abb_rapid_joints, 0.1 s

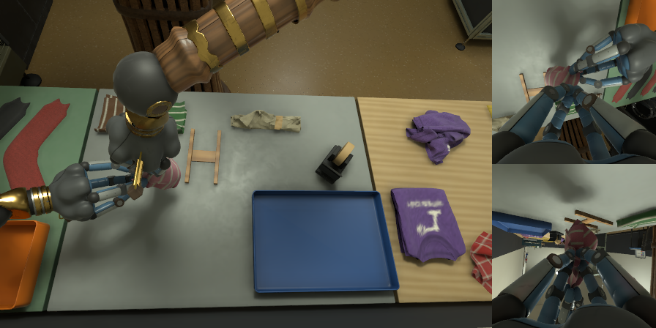R joints 28 52 -73 64 111 -82 -140, 682 37 149, -37 80 -47, -82 -5 57, 3, tips 0 -8 182, 13 3 181, 1 14 180, -10 0 182. L joints 38 99 -110 105 103 -53 -165, 663 74 239, 0 -29 -96, 70 -68 21, 0, tips 0 7 182, 11 0 180, -1 -13 180, -9 -2 182. Torso joints 428. Base. Camera 890 266 800, -37 7 -93, 1 100 7
T_ROB_R: MoveAbsJ [28.4,51.9,-73.2,64.4,111.2,-82.5,-140.3], vmax, fine, tool0;
T_ROB_R: g_MoveTo 2.8;
T_ROB_R: Set_thumb [0.0,-7.9,181.8];
T_ROB_R: Set_index [13.3,3.4,180.9];
T_ROB_R: Set_middle [1.4,14.5,179.6];
T_ROB_R: Set_ring [-9.9,0.4,182.3];
T_ROB_L: MoveAbsJ [38.2,99.3,-110.1,105.1,102.9,-53.1,-165.3], vmax, fine, tool0;
T_ROB_L: g_MoveTo 0.1;
T_ROB_L: Set_thumb [0.0,6.8,182.2];
T_ROB_L: Set_index [10.9,0.0,180.4];
T_ROB_L: Set_middle [-1.2,-12.9,179.8];
T_ROB_L: Set_ring [-8.9,-2.4,182.3];
Set_torso [427.7];
Set_base [0.0,0.0,0.0];

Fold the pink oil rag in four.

T_ROB_R: MoveAbsJ [29.2,51.9,-73.2,65.7,111.0,-82.6,-139.4], vmax, fine, tool0;
T_ROB_R: g_MoveTo 0.0;
T_ROB_R: Set_thumb [0.0,22.6,161.8];
T_ROB_R: Set_index [-27.3,0.4,151.9];
T_ROB_R: Set_middle [0.5,-21.8,153.1];
T_ROB_R: Set_ring [30.8,0.3,150.6];
T_ROB_L: MoveAbsJ [38.2,99.7,-109.6,105.5,103.1,-53.4,-164.8], vmax, fine, tool0;
T_ROB_L: g_MoveTo 0.0;
T_ROB_L: Set_thumb [0.0,-25.2,162.1];
T_ROB_L: Set_index [-27.3,-0.1,151.4];
T_ROB_L: Set_middle [0.3,24.2,152.4];
T_ROB_L: Set_ring [32.1,-0.5,151.2];
